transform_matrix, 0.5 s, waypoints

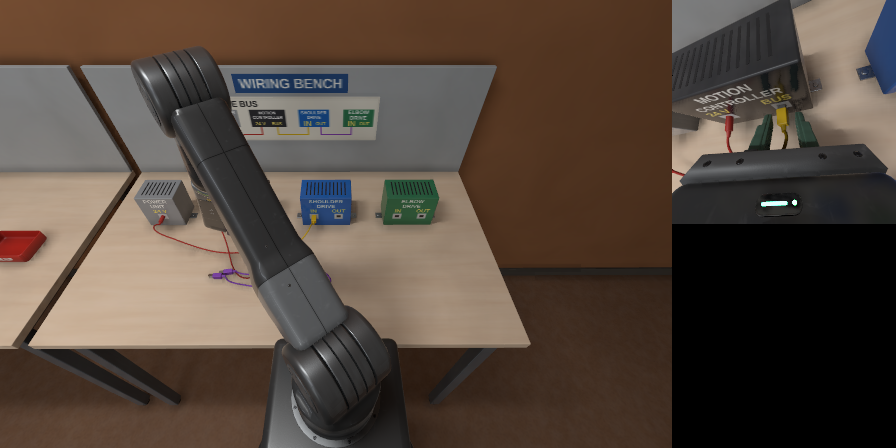R 571 258 56, 69 18 -70, -2 -96 -26, 32. Base. Head 0 48. Camera -89 2 777, 67 0 -74, 0 -100 0
matrix: 0.724 -0.025 0.689 0.571 -0.200 -0.964 0.175 0.258 0.660 -0.265 -0.703 0.056; gripper: 0.032
base: 0.000 0.000 0.000
head: -0.001 0.837

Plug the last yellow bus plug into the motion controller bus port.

matrix: 0.711 0.001 0.704 0.573 -0.003 -1.000 0.004 0.261 0.704 -0.005 -0.711 0.053
